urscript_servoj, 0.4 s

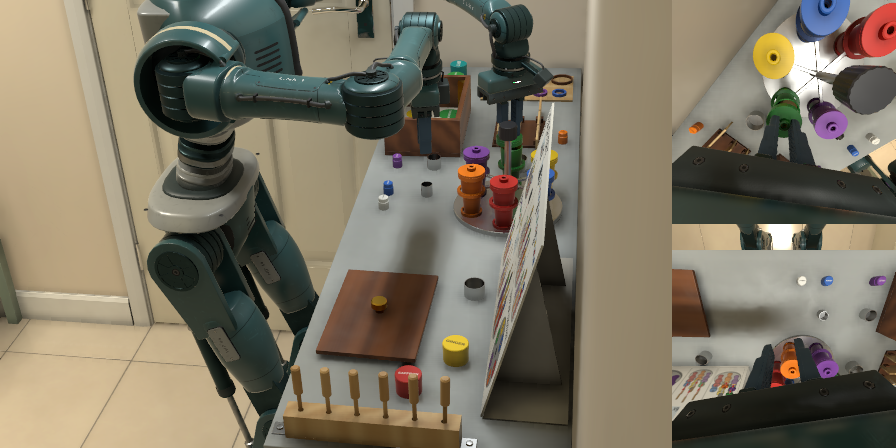R joints 91 15 -91 105 -89 89 76, 378 10 164, 0 1 -100, -23 97 1, 29. L joints 87 31 -93 85 -92 86 -3, 517 143 125, -1 0 -100, -83 -55 1, 15. Torso joints 457. Base. Camera 643 -1635 1009, -22 83 -52, 97 21 -8
servoj([1.5853, 0.2676, -1.5838, 1.8252, -1.5559, 1.5510, 1.3215]) # right
rq_move(187) # right
servoj([1.5249, 0.5444, -1.6254, 1.4796, -1.5973, 1.4942, -0.0473]) # left
rq_move(221) # left
set_torso([0.457])
set_base([0.000, 0.000, 0.0000])

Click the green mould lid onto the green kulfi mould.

servoj([1.5179, 0.5189, -1.6270, 1.4550, -1.6015, 1.4883, -0.0461]) # left
rq_move(255) # left
set_base([0.000, 0.000, 0.0002])
